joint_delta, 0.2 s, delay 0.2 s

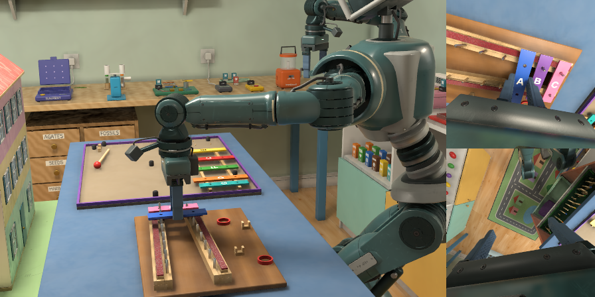R joints 137 59 -110 121 -59 97 -121, 340 -241 228, 0 0 -100, 0 100 0, 110. L joints 79 111 -83 89 -87 87 22, 226 659 65, 0 1 -100, 70 -72 -1, 25. Torso joints 250. Base. Camera -480 1554 505, 53 -80 -26, -84 -55 -2

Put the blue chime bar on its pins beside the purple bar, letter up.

R502499501498502502500500 L509500482501497490500475 T498 B500500500
